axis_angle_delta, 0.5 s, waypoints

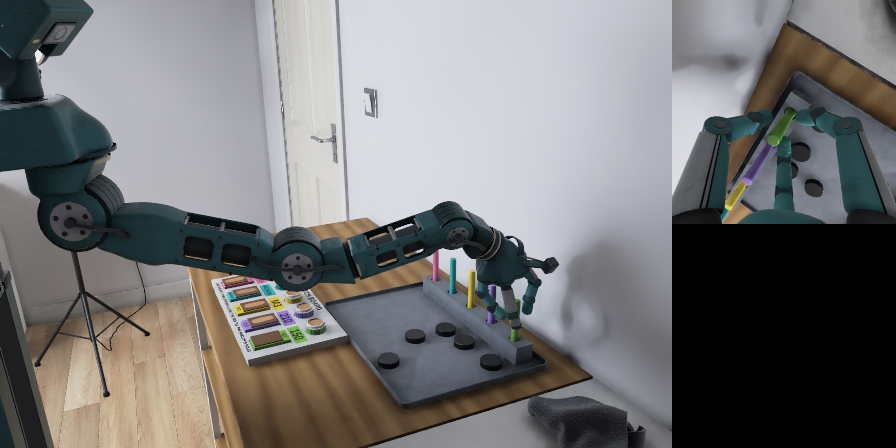R 786 -148 95, 31 0 -95, -95 2 -31, 34, tips 0 -25 153, 22 13 152, -22 13 153. Base. Camera 170 -941 618, 31 89 -32, 94 -34 -6

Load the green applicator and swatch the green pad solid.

position: 0.0 0.0 -3.0; rotation: -0.63 0.78 0.00 0.8; gripper: 3.4; thumb: 0.0 0.0 0.0; index: 0.0 0.0 0.0; middle: 0.0 0.0 0.0
